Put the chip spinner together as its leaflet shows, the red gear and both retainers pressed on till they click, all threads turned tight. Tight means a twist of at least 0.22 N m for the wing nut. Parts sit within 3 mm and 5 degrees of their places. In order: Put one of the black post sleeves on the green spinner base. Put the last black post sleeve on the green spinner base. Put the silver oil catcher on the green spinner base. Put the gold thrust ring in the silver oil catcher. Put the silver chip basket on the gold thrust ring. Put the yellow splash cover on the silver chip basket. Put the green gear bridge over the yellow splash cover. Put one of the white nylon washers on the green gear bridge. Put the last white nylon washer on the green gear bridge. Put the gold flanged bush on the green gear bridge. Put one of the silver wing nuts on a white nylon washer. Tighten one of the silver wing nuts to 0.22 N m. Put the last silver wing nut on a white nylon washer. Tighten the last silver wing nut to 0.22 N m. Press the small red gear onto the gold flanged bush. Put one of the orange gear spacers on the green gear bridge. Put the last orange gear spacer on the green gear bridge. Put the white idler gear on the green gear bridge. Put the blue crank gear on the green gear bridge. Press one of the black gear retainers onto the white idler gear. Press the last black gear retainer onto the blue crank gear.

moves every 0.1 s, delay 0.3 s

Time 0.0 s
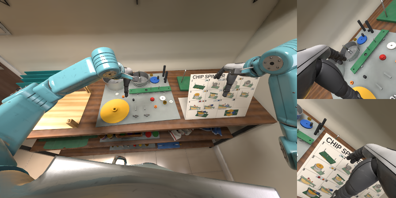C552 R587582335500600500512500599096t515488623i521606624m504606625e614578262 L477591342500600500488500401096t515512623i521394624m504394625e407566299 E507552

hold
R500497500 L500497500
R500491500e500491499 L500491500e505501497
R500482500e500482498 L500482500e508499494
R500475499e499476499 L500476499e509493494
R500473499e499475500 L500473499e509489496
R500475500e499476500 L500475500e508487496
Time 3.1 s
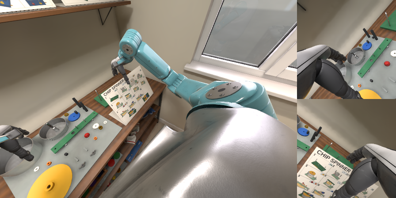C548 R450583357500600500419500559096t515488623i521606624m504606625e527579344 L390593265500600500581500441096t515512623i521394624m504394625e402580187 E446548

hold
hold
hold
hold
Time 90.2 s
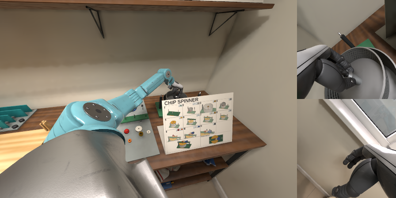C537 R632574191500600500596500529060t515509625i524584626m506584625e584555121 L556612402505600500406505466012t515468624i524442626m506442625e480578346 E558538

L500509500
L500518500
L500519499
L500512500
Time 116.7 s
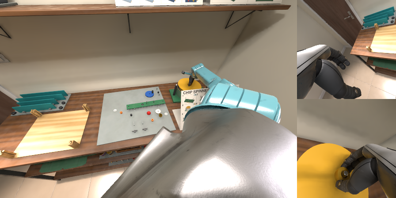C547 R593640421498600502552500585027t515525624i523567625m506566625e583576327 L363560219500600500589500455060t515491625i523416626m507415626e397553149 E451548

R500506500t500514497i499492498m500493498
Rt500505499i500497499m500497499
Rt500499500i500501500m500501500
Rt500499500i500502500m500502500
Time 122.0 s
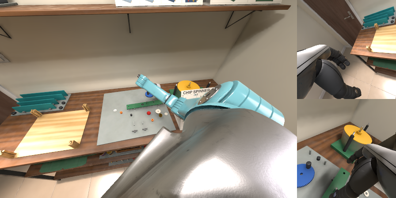C547 R511642392493595529597500525059t515496624i515597626m506544574e540601321 L363561219500600500589500455060t515491625i523416626m507415626e397553149 E451548

R498508499
R499502500
hold
R500500500
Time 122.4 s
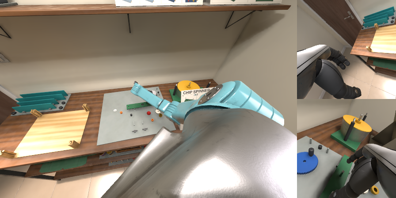C547 R506652390494595530598500520059t515496624i515597626m506544574e535602319 L363560219500600500589500455060t515491625i523416626m507415626e397553149 E451548

hold
hold
R501500500
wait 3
R500509500
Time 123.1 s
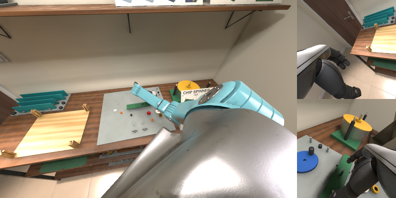C547 R506652390494595530598500520059t515496624i515597626m506544574e535602319 L363560219500600500589500455060t515491625i523416626m507415626e397553149 E451548

R501519500501500501500
R500522500
R500520500
R499516500
R500512499
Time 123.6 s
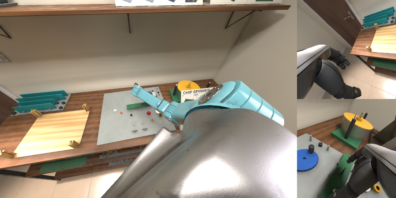C547 R507657390493595531598500520059t515496624i515597626m506544574e534602318 L363561219500600500589500455060t515491625i523416626m507415626e397553149 E451548

R500508500
R500506500
R500503500
hold
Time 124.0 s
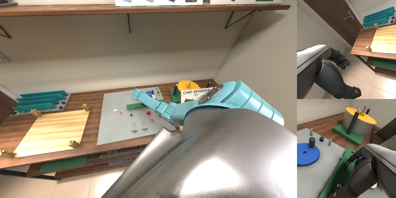C547 R507664390493595531598500520059t515496624i515597626m506544574e532602317 L363561219500600500589500455060t515491625i523416626m507415626e397553149 E451548

hold
Rt500504500i500498500
Rt500506500i500496500
Rt500506500i500496500
Rt500506500i500496500
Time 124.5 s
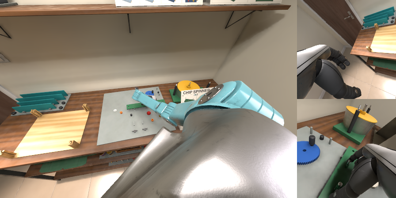C547 R506665390493595531598501520058t515497624i515597626m506544574e532602317 L363560219500600500589500455060t515491625i523416626m507415626e397553149 E451548

Rt500506500i500496500
Rt500505500i500496500
Rt500501500i500496500
Ri500496500
Rt500505500i500497500
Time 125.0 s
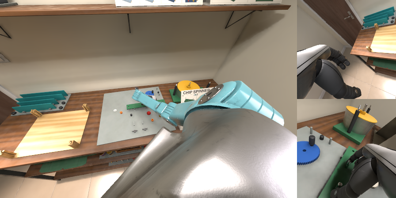C547 R506665390493595531598501520047t515505624i515590626m506544574e532602317 L363561219500600500589500455060t515491625i523416626m507415626e397553149 E451548

Rt500513500i500491500m500500497
Rt501519499i501485500
Rt501519499i501484500m500500497
Rt501520499i501482500m500500497
Rt501519499i501482499m500500497
Rm500500497
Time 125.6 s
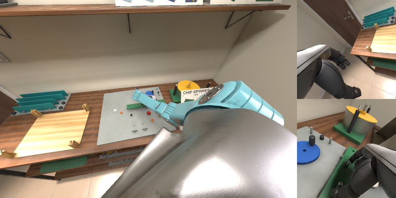C547 R506665390493595531598501520044t515507624i515588626m506544571e532602317 L363561219500600500589500455060t515491625i523416626m507415626e397553149 E451548

Rm500500497
hold
Rm500500497
R500493500e504498504
R500480500500501500500m500500497
R500464501
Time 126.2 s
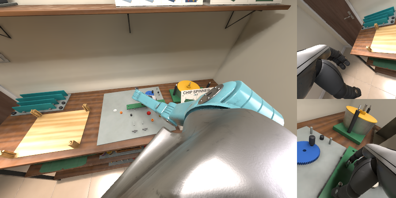C547 R506665390493595531598501520044t515507624i515588625m506544567e532602317 L363560219500600500589500455060t515491625i523416626m507415626e397553149 E451548

R500453500500501500500
R504446501m500501499
R508444503499501500500
R519448506499502500500
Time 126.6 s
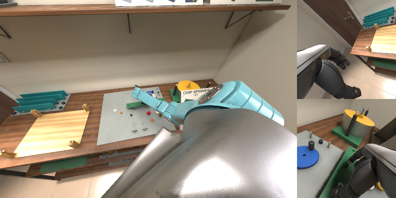C547 R506655390494595531598500519044t514507624i515588625m506544564e536602319 L363561219500600500589500455060t515491625i523416626m507415626e397553148 E451548

R532456510e526490513
R544468514500501500500e535490511
R551480516500501500500e537490506
R554487517e536491502
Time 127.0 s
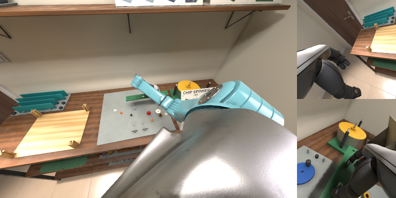C547 R512633391495595531599500517045t514507624i515588625m506545563e543599323 L363561219500600500589500455060t515491625i523416626m507415626e397553149 E451548

R554489517500502500500e535490501
R555490517e534489500
R555490517e532488499
R555490517500501500500e529487499
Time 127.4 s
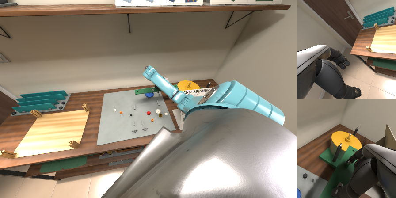C547 R533625398495595531599500516045t514507624i515588625m506545563e558595325 L363561219500600500589500455060t515491625i523416626m507415626e397553149 E451548

R555490516500502500500t503519499e526486499
R555490516e524485500
R554490517e522485500
R554489517500501500500e519485502
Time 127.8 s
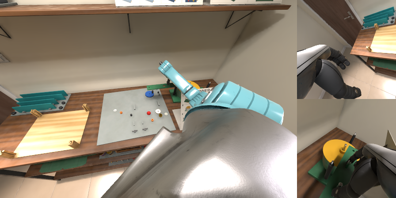C547 R556622405496595530599500514045t514507624i515588625m506545563e570589325 L363560219500600500589500455060t515491625i523416626m507415626e397553149 E451548

R555489516500502500500e516484503
R555491516e513483504
R555494517501501500500e510482506
R552502516501502500500e506484508
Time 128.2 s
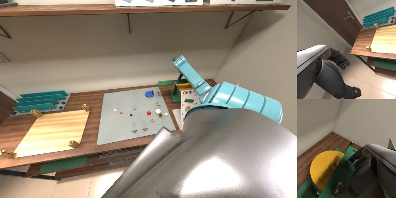C547 R579618412496595530599500513045t515507624i515588625m506545563e578583326 L363560219500600500589500455060t515491625i523416626m507415626e397553149 E451548

R546511514e501487510
R536517510e498490509
R524518507
R514514504
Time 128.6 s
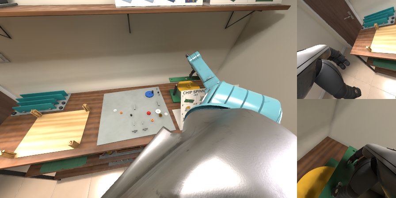C547 R601618419496595530599501510045t515507624i515588625m506545563e581576329 L363560219500600500589500455060t515491625i523416626m507415626e397553149 E451548

R505507501
hold
hold
hold
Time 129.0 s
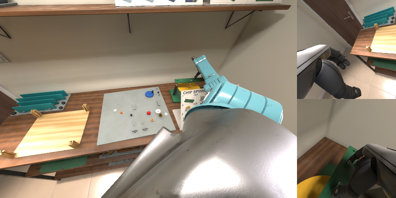C547 R611625422497595531599500510045t515507624i515588625m506545563e579574331 L363560219500600500589500455060t515491625i523416626m507415626e397553149 E451548

hold
hold
R499499500
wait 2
R500499500
hold
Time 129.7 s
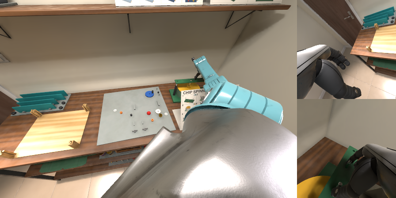C547 R610625422497595531599500510045t515507624i515588625m506545563e579574331 L363560219500600500589500455060t515491625i523416626m507415626e397553149 E451548

hold
R500502500499500501500
R500505500499500502500
R500507500
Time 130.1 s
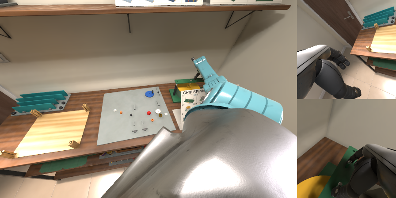C547 R610625422497595531599500510045t515507624i515588625m506545563e579574331 L363560219500600500589500455060t515491625i523416626m507415626e397553149 E451548

R499507500
R499506499
R500505500500499501500
hold
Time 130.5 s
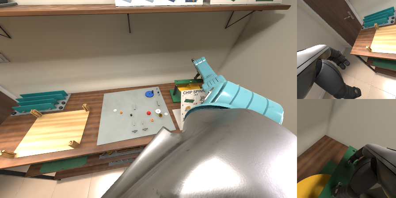C547 R610628422496595530599501510045t515507624i515588625m506545563e577574332 L363560219500600500589500455060t515491625i523416626m507415626e397553149 E451548

hold
hold
hold
hold
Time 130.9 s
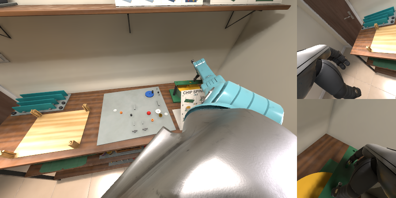C547 R610630422495595530599502511045t515507624i515588625m506545563e577574333 L363560219500600500589500455060t515491625i523416626m507415626e397553149 E451548

R500501499500501500500
R500503499
R500504499
R500504500
R500504499
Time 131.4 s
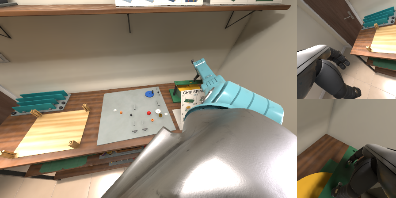C547 R610630422495595530599502510045t516507624i515588625m506545563e576575333 L363560219500600500589500455060t515491625i523416626m507415626e397553149 E451548

R499504499
hold
R500500500
hold
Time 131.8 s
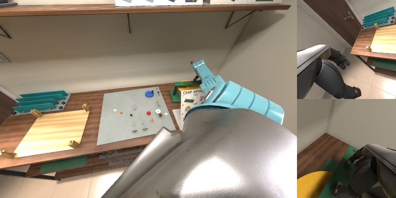C547 R610632422495595530599502510045t515507624i515588625m506545563e576575333 L363560219500600500589500455060t515491625i523416626m507415626e397553149 E451548

hold
R500498500
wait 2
R500498500
hold
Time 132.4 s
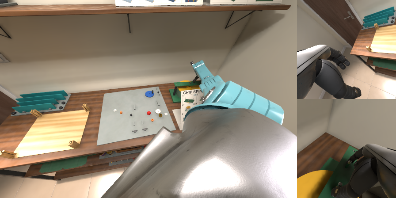C547 R610633422495595530599502510045t515507624i515588625m506545563e576575333 L363560219500600500589500455060t515491625i523416626m507415626e397553149 E451548

hold
hold
R500504500
R500508499
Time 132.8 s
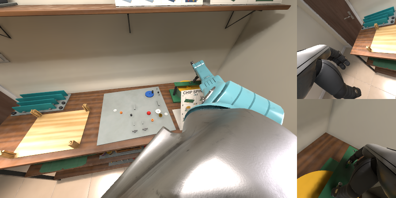C547 R610633422495595530599502510045t515507624i515588625m506545563e576575333 L363560219500600500589500455060t515491625i523416626m507415626e397553149 E451548

R500508499
R500505500
R500502500
hold
hold
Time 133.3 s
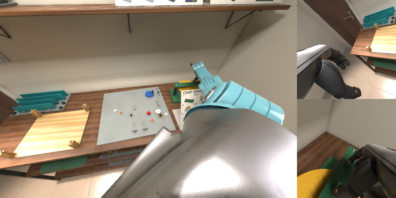C547 R611636422495595530599502510045t515507624i515588625m506545563e574575334 L363560219500600500589500455060t515491625i523416626m507415626e397553149 E451548

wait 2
R500500500500500500500t500510500i500491500
Rt500499500i500499500
Ri500501500
Rt500499500i500502500
Rt500499500i500502500
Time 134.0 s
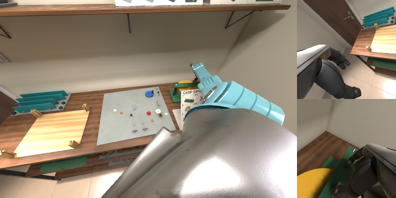C547 R611636422496595530599502510045t515507624i515588625m506545563e574575334 L363560219500600500589500455060t515491625i523416626m507415626e397553149 E451548

Rt500498500i500502500
Rt500497500i500502500
Ri500501500m500500501
Rm500499505
Rm500500506
Rm500500506
Rm500500506
Rm500499505
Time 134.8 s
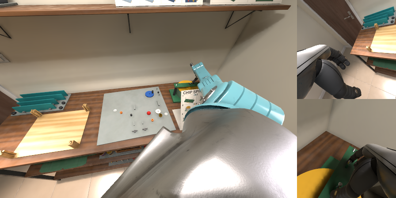C547 R611636422495595530599502510051t515502624i515592625m506544566e574575334 L363561219500600500589500455060t515491625i523416626m507415626e397553149 E451548

hold
Rm500500502
R500501500m500500501
hold
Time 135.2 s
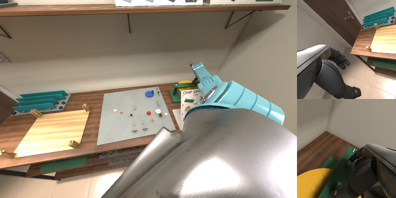C547 R611636422495595530599502510051t515502624i515592625m506544573e574575334 L363561219500600500589500455060t515491625i523416626m507415626e397553149 E451548

hold
hold
R500491500
R500482500
R500477500
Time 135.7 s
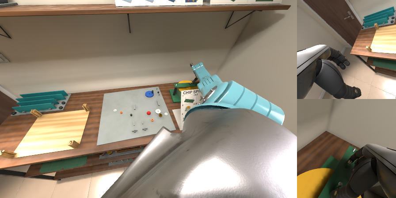C547 R611636422495595530599502510051t515502624i515592625m506544574e573575335 L363561219500600500589500455060t515491625i523416626m507415626e397553149 E451548

R500479499
R500487500
hold
hold
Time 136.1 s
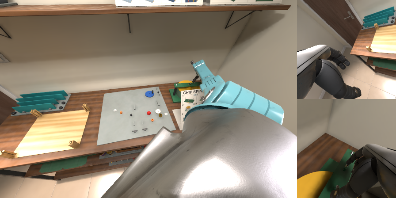C547 R611629422495595530599502510051t515502624i515592625m506544574e577575332 L363561219500600500589500455060t515491625i523416626m507415626e397553149 E451548

hold
hold
Rt500499500i500501500
Rt500496500i500504500
